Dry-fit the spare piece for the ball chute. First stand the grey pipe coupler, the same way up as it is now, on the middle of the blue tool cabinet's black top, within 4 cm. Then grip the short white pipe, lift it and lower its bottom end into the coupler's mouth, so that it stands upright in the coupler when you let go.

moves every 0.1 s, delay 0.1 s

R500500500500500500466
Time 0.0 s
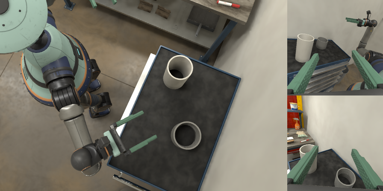C579 R508695262586520547549494413080e448753223 L464709380544516412422457454080e416765454

R504507498500503503500
R510519495500506506500
R516530492500510510500
R520536490500512512500
R521538489500513513500
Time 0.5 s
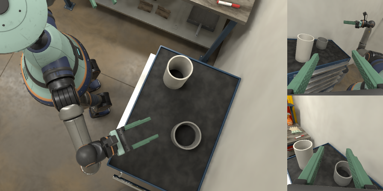C579 R514707259588532535537500407046e446756223 L464709380544516412422457454080e416765454

R520539489500514513500
R519539489500514513500
R519539489500513513500
R520540489500513513500
R521541489500514513500
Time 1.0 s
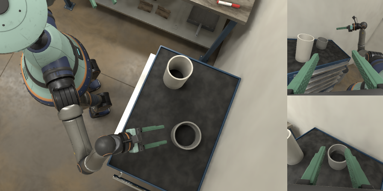C579 R525728253584553513512506401046e444756223 L464709380544516412422457454080e416765454

R522543489500514513500e498489496
R522545488500513513500e499486496
R521544489500513513500
R520542489501514513500
R518538490500514513500
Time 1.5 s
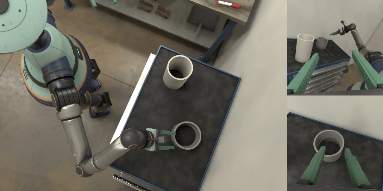C579 R536752247568573493485506401046e445749221 L464709380544516412422457454080e416765454

R516534491500513513500
R513529492500512512500
R510524494500511511500
R506515496500507507500
R502506498
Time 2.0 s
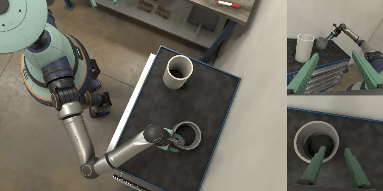C579 R543766243549585481464500407046e453735222 L464709380544516412422457454080e416765454

R500501500
R500500500500500500500
hold
R503506498
R509515494
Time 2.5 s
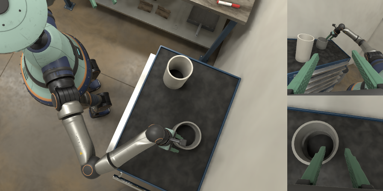C579 R543767243549585480464500407046e453735222 L464709380544516412422457454080e416765454

R513522492
R514524492
R513521494
R510516497
R506510498
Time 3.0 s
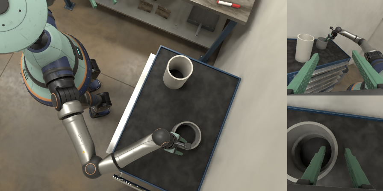C579 R550778239549585480464499407046e455733223 L464709380544516412422457454080e416765454

hold
hold
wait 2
R500500500500500500460
R500500500500500500460
R500500500500500500460
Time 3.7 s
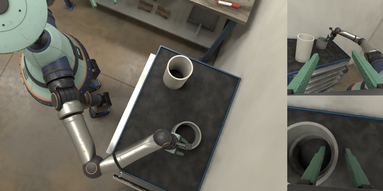C579 R551780239549585480464500407039e455732223 L464709380544516412422457454080e416765454

R500500500500500500465
hold
hold
hold
hold
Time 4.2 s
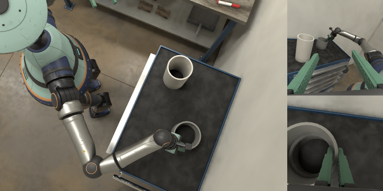C579 R551780239549585480464500407010e455732223 L464709380544516412422457454080e416765454

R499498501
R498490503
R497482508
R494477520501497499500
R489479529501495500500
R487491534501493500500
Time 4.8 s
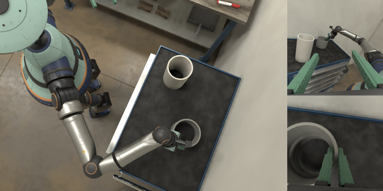C579 R548773245550585482466499406010e456731223 L464709380544516412422457454080e416765454

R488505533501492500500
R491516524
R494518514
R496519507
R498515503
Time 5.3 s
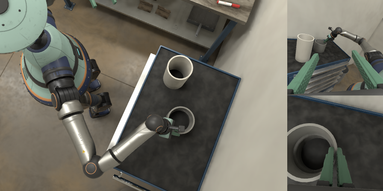C579 R544776257551585486474500403007e456732223 L464709380544516412422457454080e416764454

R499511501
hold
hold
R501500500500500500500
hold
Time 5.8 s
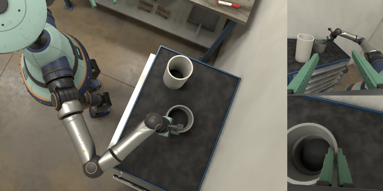C579 R543777258551585486474500403008e456731223 L464709380544516412422457454080e415765454

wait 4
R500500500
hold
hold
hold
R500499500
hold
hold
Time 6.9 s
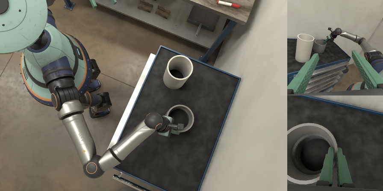C579 R544776258551585486474500403007e456731223 L464709380544516412422457454080e416765454

hold
R500500500500500500539
hold
hold
hold
hold
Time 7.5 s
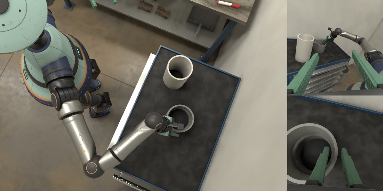C579 R544776258552585486474500403037e456731223 L464709380544516412422457454080e416764454

hold
R499500500
R494497500500500501500
R488493501
R484479504500499500500
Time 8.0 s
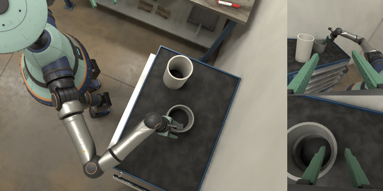C579 R542775258551585486474500403046e456732223 L464709380544516412422457454080e416765454

R484464507500498500500
R489454510500495501500
R496450513500493501500
R500450517500491501500
R501452521500490501500
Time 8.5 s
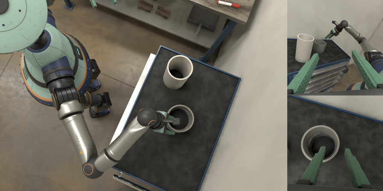C579 R537751265552585492485500401046e457726224 L464709380544516412422457454080e416765454

R501459530500490500500
R502468540500489500500e513464516
R502480548500489501500e515467519
R503491552500490501500
R503498553500492500500
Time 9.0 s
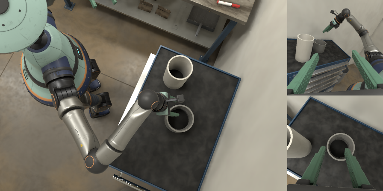C579 R537736287551586501504499400046e464707233 L464709380544516412422457454080e416765454

R502502552501492500500
R502505547501492500500
R502507540501493500500e514489520
R502510531500494500500e512495515
R501511523500494500500
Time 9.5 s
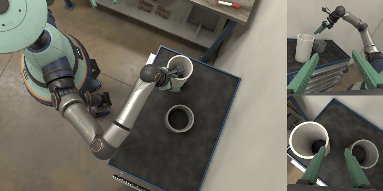C579 R538739309550586508516500401046e470698243 L464709380544516412422457454080e416764454

R500507513501496500500
hold
hold
hold
R509513502
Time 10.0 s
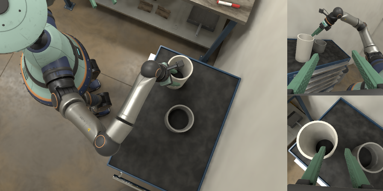C579 R538741313550586510520500402046e472698246 L464709380544516412422457454080e416765454

R518526503
R522533504
R520533504
R516527503
R511519502
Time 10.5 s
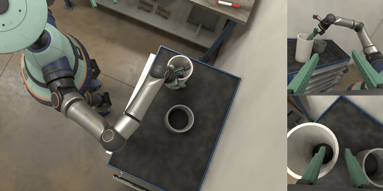C579 R547755315549586510520500402046e477700250 L464709380544516412422457454080e416765454

R506510501
hold
hold
hold
R500500500500500500460
R500500500500500500460
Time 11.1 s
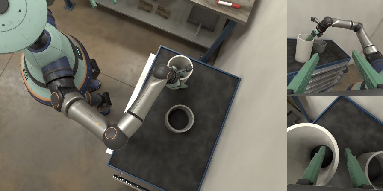C579 R550759316550586510520500402046e479701251 L464709380544516412422457454080e416765454

R500500500500500500460
R500500500500500500466
hold
hold
hold
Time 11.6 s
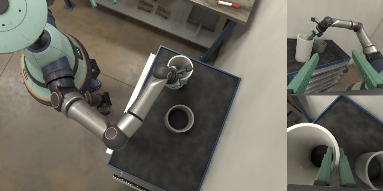C579 R550759316550586510520500402013e479701251 L464709380544516412422457454080e416765454

hold
R500495500e500502499
R500487500
R500475497500502500500
R498464493501506500500
R497455487500510500500
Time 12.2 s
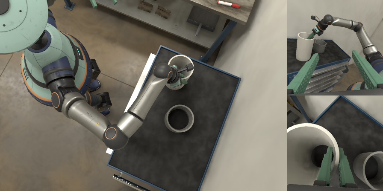C579 R550753314549587508518499402013e478699252 L465709380544516412422457454080e416764454

R498451482500513499500
R497453477499516499500e492486503
R496457471499517500500
R496464465499518500500
R495473458499518500500
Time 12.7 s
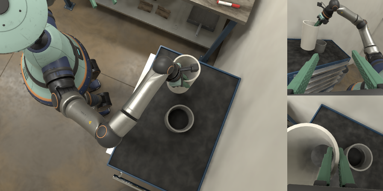C579 R548730302549587492491496400012e473691253 L465709380544516412422457454080e416765454

R494483453499517500500
R493491449499516500500
R493497450498515500500e491509481
R493501454499513500500
R494504462499511500500
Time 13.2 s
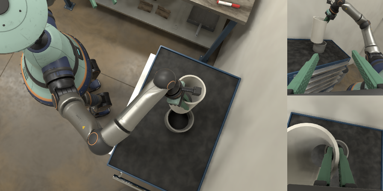C579 R545724276544586474462492408012e467693245 L464709380544516412422457454080e416765454

R495505470499510500500
R496506477500509500500
R498506484500506499500
R498504491500504499500
R499500497
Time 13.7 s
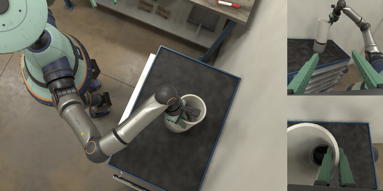C579 R543728262539586467448490415012e466696241 L464709380544516412422457454080e416765454

R499498500501500500500
R499498501
hold
hold
R499498501501500499500
R499497501
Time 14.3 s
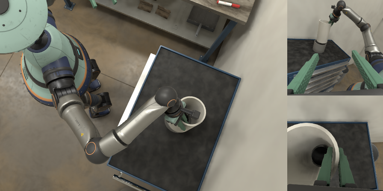C579 R543728262539586466447490416012e465696240 L464709380544516412422457454080e416765454

hold
hold
hold
R500506503501500500500
R501513504502500500500
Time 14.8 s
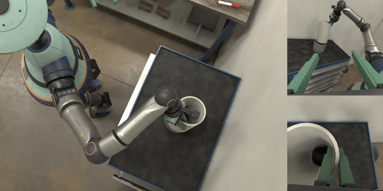C579 R543728262539586466447491416012e465696240 L464709380544516412422457454080e416765454

R501511503
R501504502
R500500502
R500500502503500499500
R500502500504498498500
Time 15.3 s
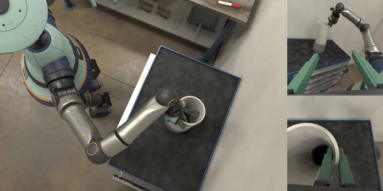C579 R544733263538587468447492415012e466698240 L464709380544516412422457454080e416765454

R499503497505495497500
R501501497504491497500
R504499499502487499500
R506498501501485500500
R506498502501484499500
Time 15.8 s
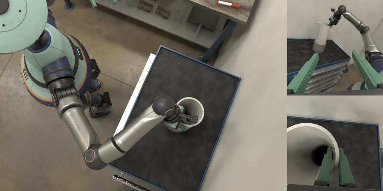C579 R545735262544587478461497408012e463703235 L464709380544516412422457454080e416765454

R505498502501484499500
R505498502501484499500e499509495
R506498503501484499500e501510496
R506498503501484499500
R505498503501485499500
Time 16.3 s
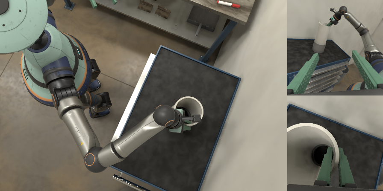C579 R549735263550587494493497400012e462708232 L465709380544516412422457454080e416765454

R504498503501486500500
R501497503501495500500
R497497502501505500500
R496497502501507500500
R497499501501504500500
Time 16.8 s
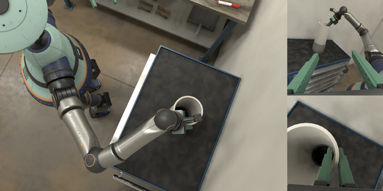C579 R550734264550587497500497400012e462708231 L464709380544516412422457454080e416765454

R498501499503502500500
R499502498504501500500
R499501499503501500500
hold
hold
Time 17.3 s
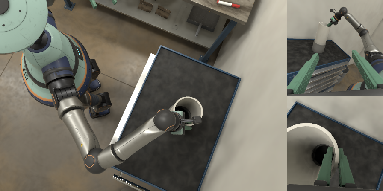C579 R549736263549587498496499400012e462709231 L464709380544516412422457454080e416765454

hold
R499504500502500500500
R500509500
R500513499502500501500
R500514499502500501500
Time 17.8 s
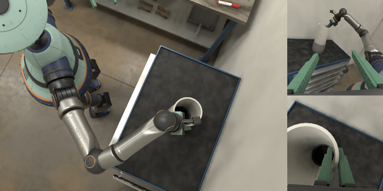C579 R549739263549587498496500400012e462711230 L464709380544516412422457454080e416765454

R500513499502500501500
R500510499
R500507500502500500500
R499505500
hold
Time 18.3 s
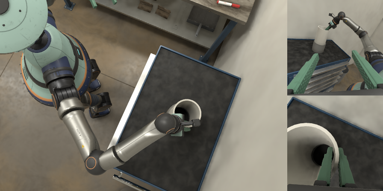C579 R550746262548588500496502400012e461714229 L464709380544516412422457454080e416765454

hold
hold
R500500501500500500534
hold
R499501500
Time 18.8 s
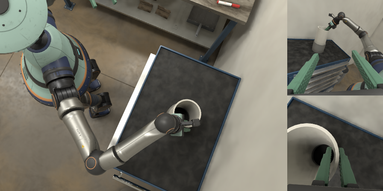C579 R550746263548587499496501400025e462714229 L464709380544516412422457454080e416764454

hold
hold
hold
R497495500
R491485500
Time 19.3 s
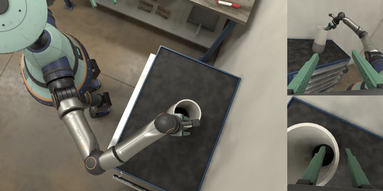C579 R549745262548588500496502400046e461714229 L464709380544516412422457454080e416765454

R485473500
R479464500
R475461500
R471461500e495495499
R470466500
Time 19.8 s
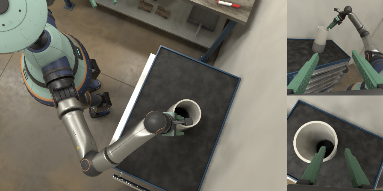C579 R539729262548587500496502400046e459712228 L464709380544516412422457454080e416765454

R471472500
R475477500
R481483500
R487489500
hold
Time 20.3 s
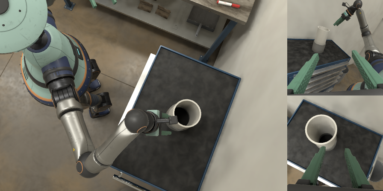C579 R525716262548588500496502400046e456710227 L464709380544516412422457454080e416765454

R499499500
hold
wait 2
R501500500
hold
hold
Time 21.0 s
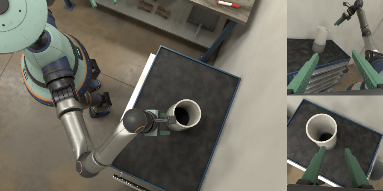C579 R525715262548588500496502400046e456709227 L464709380544516412422457454080e416765454

hold
hold
hold
hold
hold
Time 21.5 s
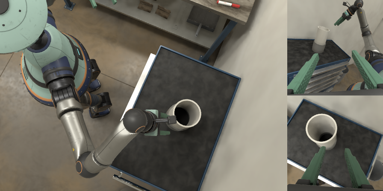C579 R525715262548588500496502400046e456709227 L464709380544516412422457454080e416765454

hold
hold
hold
hold
hold
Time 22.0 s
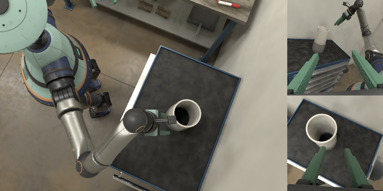C579 R525715262548588500496502400046e456709227 L464709380544516412422457454080e416765454

done
